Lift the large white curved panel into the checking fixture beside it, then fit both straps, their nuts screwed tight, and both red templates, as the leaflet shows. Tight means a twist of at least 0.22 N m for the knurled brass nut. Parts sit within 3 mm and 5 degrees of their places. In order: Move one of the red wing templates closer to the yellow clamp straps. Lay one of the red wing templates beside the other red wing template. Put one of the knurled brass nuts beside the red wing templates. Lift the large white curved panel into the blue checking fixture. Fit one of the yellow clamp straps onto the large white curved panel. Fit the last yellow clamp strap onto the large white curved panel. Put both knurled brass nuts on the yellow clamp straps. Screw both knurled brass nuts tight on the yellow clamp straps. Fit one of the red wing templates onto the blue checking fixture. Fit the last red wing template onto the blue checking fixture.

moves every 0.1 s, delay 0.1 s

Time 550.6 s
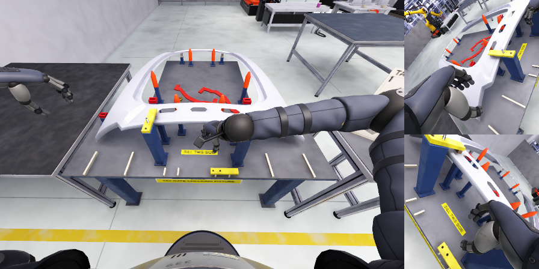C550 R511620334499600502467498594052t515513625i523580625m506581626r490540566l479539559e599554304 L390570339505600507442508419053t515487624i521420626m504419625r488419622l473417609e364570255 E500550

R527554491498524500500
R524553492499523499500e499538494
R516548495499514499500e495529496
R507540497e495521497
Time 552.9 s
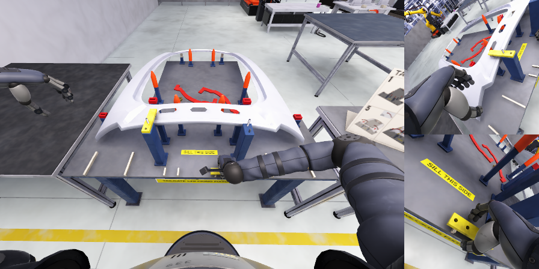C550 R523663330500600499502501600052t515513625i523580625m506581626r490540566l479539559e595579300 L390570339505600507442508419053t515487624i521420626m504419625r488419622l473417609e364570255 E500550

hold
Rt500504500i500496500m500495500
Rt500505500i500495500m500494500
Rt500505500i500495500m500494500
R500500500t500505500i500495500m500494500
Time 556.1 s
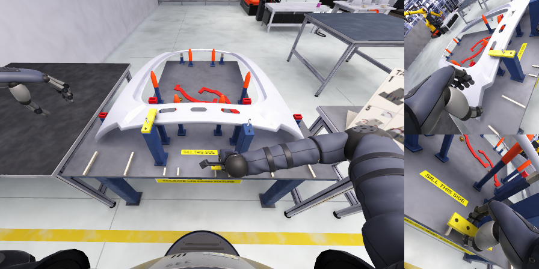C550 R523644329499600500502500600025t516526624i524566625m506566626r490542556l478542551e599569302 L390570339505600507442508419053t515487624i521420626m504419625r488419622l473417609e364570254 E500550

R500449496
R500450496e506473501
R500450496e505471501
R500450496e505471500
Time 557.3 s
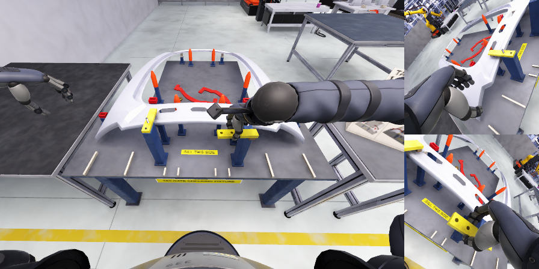C550 R526588328500600499481501598025t516526624i524566625m506566626r490542556l478542551e612540294 L390570339505600507442508419053t515487624i521420626m504419625r488419622l473417609e364570255 E500550

R514494518501471501500
R514494518501471501500
R514494518501471500500e517505481
R514494519502471500500e510501487
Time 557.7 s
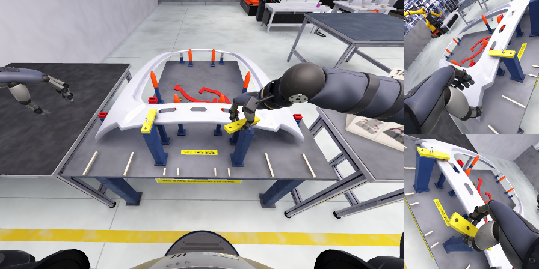C550 R532585336500600500441500581025t516526624i524566625m506566626r490542556l478542551e621543284 L390570339505600507442508419053t515487624i521420626m504419625r488419622l473417609e364570255 E500550

R515494519502470500500
R515494519501470500500
R515494518501471500500
R514495518502471499500
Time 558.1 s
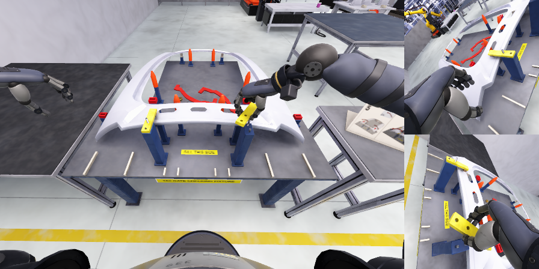C550 R539583344499600502412498548025t516526624i524566625m506566626r490542556l478542551e621545283 L390570339505600507442508419053t515487624i521420626m504419625r488419622l473417609e364570254 E500550

R513495518502470499500
R512496517501470499500
R511501514501475499500t500517496m500489496r500501500
R508511509501484500500
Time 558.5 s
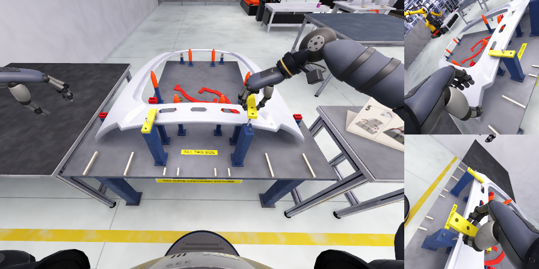C550 R544582352499600503400499508025t516526625i524566625m506566626r490543556l478542551e616548290 L390570339505600507442508419053t515487624i521420626m504419625r488419622l473417609e364570254 E500550

R504520505501492500500
R502526502e500508500
R501523500e502505498
R500512499
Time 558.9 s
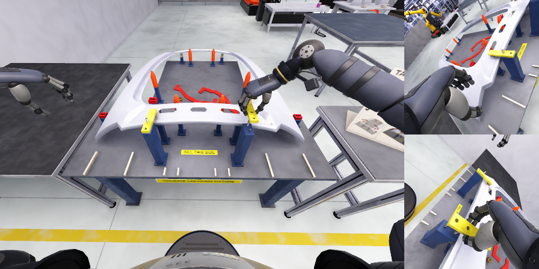C550 R545592353498600504400498501025t515525625i524565625m507565626r490543556l478542551e615551291 L390570339505600507442508419053t515487624i521420626m504419625r488419622l473417609e364570254 E500550

hold
hold
hold
R501500499502501499500
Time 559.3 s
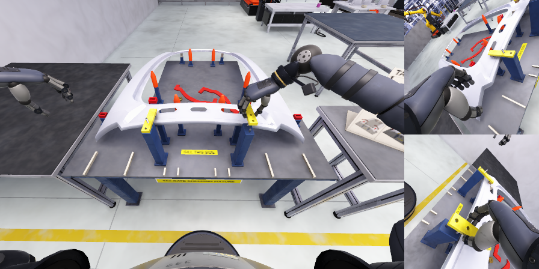C550 R545592353499600504400499501025t515525625i524565625m507565626r490543556l478542551e615551291 L390570339505600507442508419053t515487624i521420626m504419625r488419622l473417609e364570255 E500550

R501501499504501499500
R500501498505501499500
R500501498504501499500
hold
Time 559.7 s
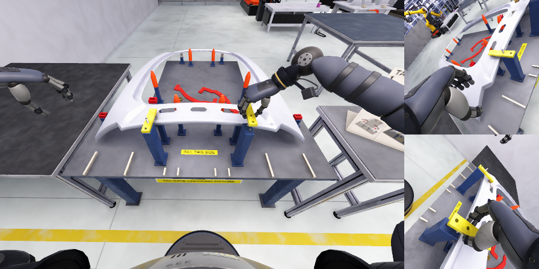C550 R545593353500600510400500503025t515525625i524565625m507565626r490543556l478542551e617551289 L390570339505600507442508419053t515487624i521420626m504419625r488419622l473417609e364570255 E500550

R500501500
R500503500
R500505500
R500506499
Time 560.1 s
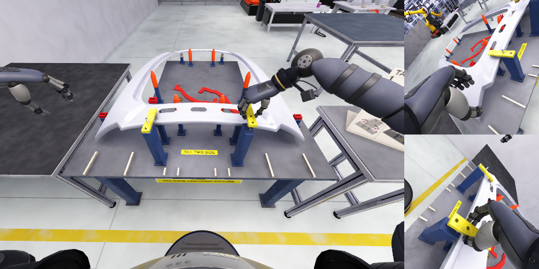C550 R545594353501600510400500503025t515525625i524565625m507565626r490543556l478542551e617552289 L390570339505600507442508419053t515487624i521420626m504419625r488419622l473417609e364570254 E500550

R500506500
R500503500
Rt501518495m499489495
hold
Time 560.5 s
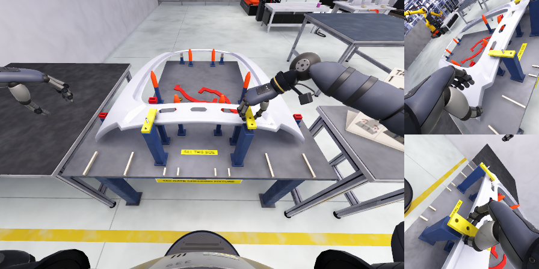C550 R545596353501599510400500503025t515525625i524565625m507565626r490543556l478542551e617553288 L390570339505600507442508419053t515487624i521420626m504419625r488419622l473417609e364570254 E500550

hold
R500503499
R500507500
R501509500
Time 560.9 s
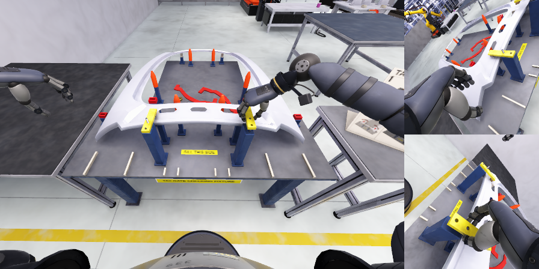C550 R545598353501599510400500503025t515525625i524565625m506565625r490543556l478542551e617553288 L390570339505600507442508419053t515487624i521420626m504419625r488419622l473417609e364570255 E500550

R500509500
R500509499
R500508499
R500507500
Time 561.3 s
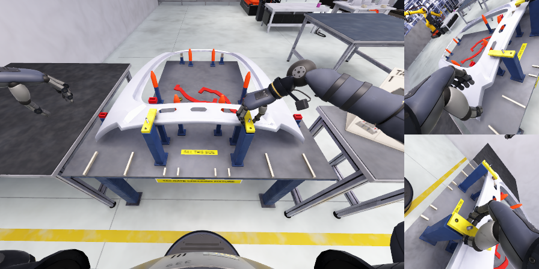C550 R545602353500600510400500503025t515525625i524565625m506565625r490543556l478542551e617555288 L390570339505600507442508419053t515487624i521420626m504419625r488419622l473417609e364570254 E500550

R500505500
R500503500
hold
hold
Rt501509498i499496499m500495498
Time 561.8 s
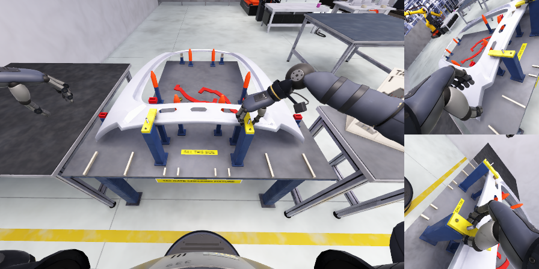C550 R545603353500599510400500503025t515525625i524565625m506565625r490543556l478542551e617556288 L390570339505600507442508419053t515487624i521420626m504419625r488419622l473417609e364570255 E500550

Rt500501500i500500501m500499500
Rt500499500i500502500m500502500
Rt500498500i500503500m500503500
Rt500497500i500504500m500504500
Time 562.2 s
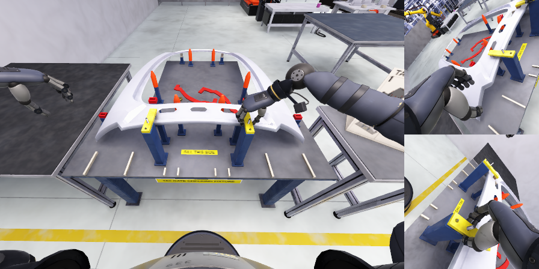C550 R545603353500599510400500503029t516523625i523567626m506567625r490543556l478542551e617556288 L390570339505600507442508419053t515487624i521420626m504419625r488419622l473417609e364570255 E500550

Rt500493500i500508500m500508500r500499502l500499501
Rt500490500i500512500m500513500r500500504l501497503
Rm500510500r500499505l500499504
Rt500496500m500506500r500499503l500499503
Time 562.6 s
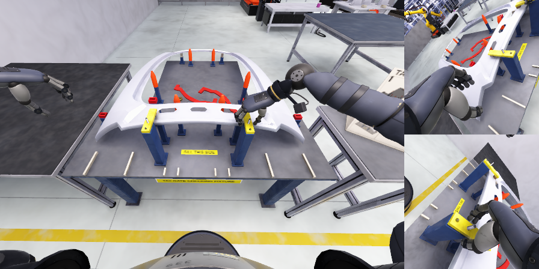C550 R545603353501599510400500503050t516514625i523579626m506579625r490542560l478540553e617556288 L390570339505600507442508419053t515487624i521420626m504419625r488419622l473417609e364570255 E500550

Rr500497504l501499506
Rr500498504
hold
R500491500r500500502
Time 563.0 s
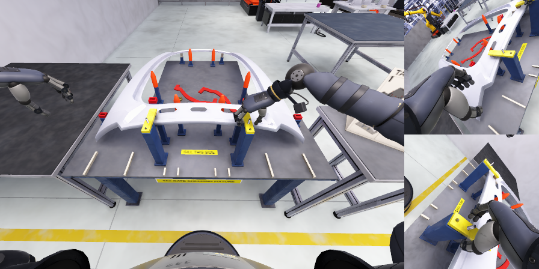C550 R545603353501599510400500503053t515513625i523580626m506580625r490540564l479539559e617556288 L390570339505600507442508419053t515487624i521420626m504419625r488419622l473417609e364570255 E500550

R500476500r500500502
R503468500500503500500e502485499
R509469499500507501500e507484493
R518472499500514502500
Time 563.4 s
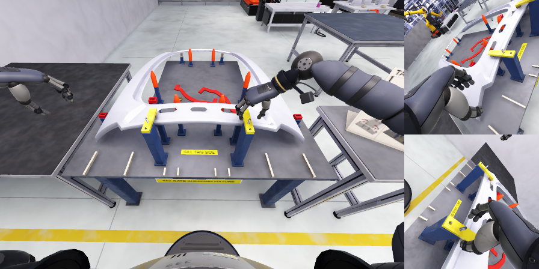C550 R547592353501599510400500508053t515513625i523580626m506580625r490540566l479539559e619551287 L390570339505600507442508419053t515487624i521420626m504419625r488419622l473417609e364570254 E500550

R529476498499522504500
R535478498499526505500
R537478498499527504500
R536477498498528504500
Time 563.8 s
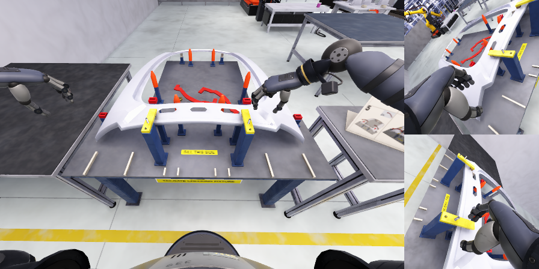C550 R561582352498600509410494543053t515513625i523580626m506580625r490540566l479539559e627548274 L390570339505600507442508419053t515487624i521420626m504419625r488419622l473417609e364570255 E500550

R535478498498528504500
R535479498498528504500
R536479498497528504500
R528483499498521503500
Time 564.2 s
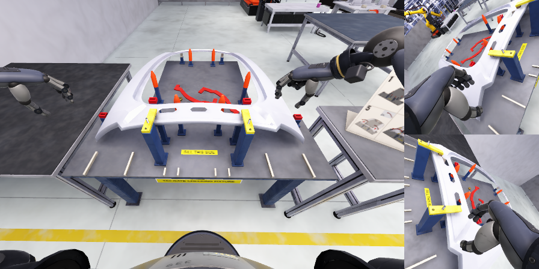C550 R577572351495600507437491577053t515513625i523580626m506580625r490540566l479539559e632546263 L390570339505600507442508419053t515487624i521420626m504419625r488419622l473417609e364570255 E500550

R513492500499510501500
hold
hold
R499500500
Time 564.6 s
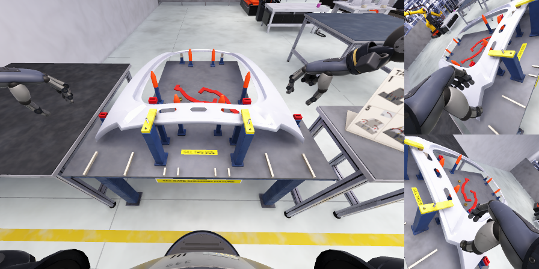C550 R580570351495600507444491582053t515513625i523580626m506580625r490540566l479539559e633546261 L390570339505600507442508419053t515487624i521420626m504419625r488419622l473417609e364570254 E500550

hold
hold
R500500499
hold
hold
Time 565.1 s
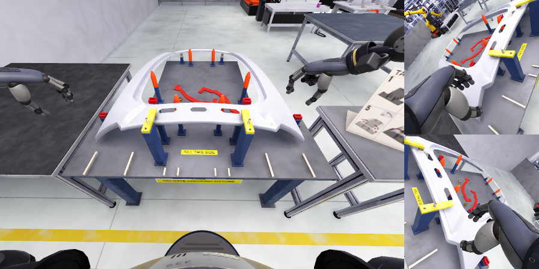C550 R580570350495600507444491582053t515513625i523580626m506580625r490540566l479539559e633546261 L390570339505600507442508419053t515487624i521420626m504419625r488419622l473417609e364570254 E500550

hold
R501496499e500493499 L500495500e501498502
R500488500e500485499 L500488500e501490502
R500479500e500480500 L500480500e500482501
R500475499e500479501 L500474499e500478502
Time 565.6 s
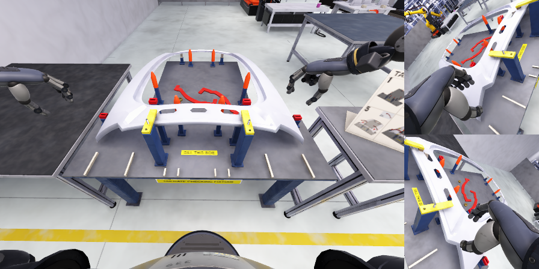C550 R580570350495600507444491582053t515513625i523580626m506580625r490540566l479539559e633544261 L390569339505600507442508419053t515487624i521420626m504419625r488419622l473417609e364569255 E500550

R500476499e500479501 L500475499e500478502
R500480500e500480500 L500480500e500480500
R500481501e500481500 L500482501e500481500
R500481500e500481500 L500481500e500481500
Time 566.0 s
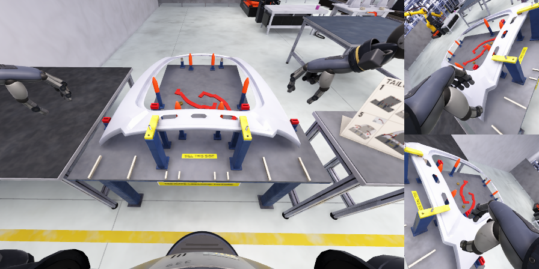C550 R580568350495600507444491582053t515513625i523580626m506580625r490540566l479539559e633544261 L390568339505600507442508419053t515487624i521420626m504419625r488419622l473417609e364568256 E500550

R500481500e500481500 L500481500e500481500
R500483499e500481499 L500483500e500482499
R500489500e501484499 L500489500e500486497
R500496500
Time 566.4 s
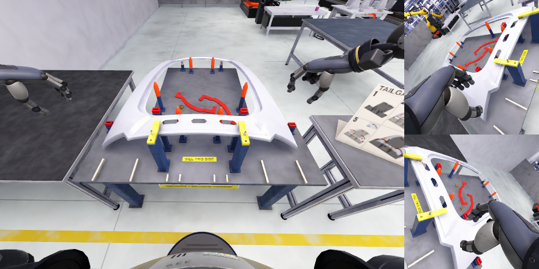C550 R580569350495600507444491582053t515513625i523580626m506580625r490540566l479539559e633544261 L390569339505600507442508419053t515487624i521420626m504419625r488419622l473417609e364569255 E500550

hold
hold
L500499500
hold
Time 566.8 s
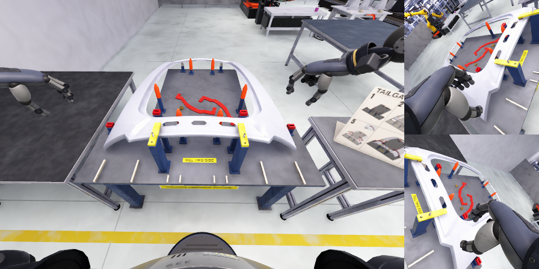C550 R580570350495600507444492582053t515513625i523580626m506580625r490540566l479539559e633545261 L390570339505600507442508419053t515487624i521420626m504419625r488419622l473417609e364570255 E500550

B502500500
B508500500
B518500500
B528500500
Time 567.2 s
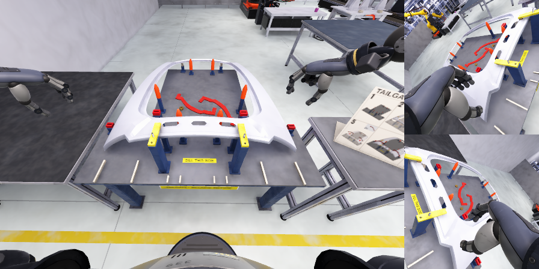C549 R580570351495600507444491582053t515513625i523580626m506580625r490540566l479539559e633545263 L390569339505600507442509419053t515487624i521420626m504419625r488419622l473417609e364570258 E500550

B538500499
B546500499
B553500499
B559500500
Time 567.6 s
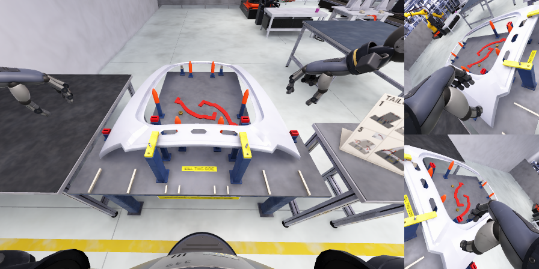C550 R580570350495600507444491582053t515513625i523580626m506580625r490540566l479539559e633545264 L390570339505600507442508419053t515487624i521420626m504419625r488419622l473417609e364570258 E500550

B564500500
B566500499
B567500499
B567500499
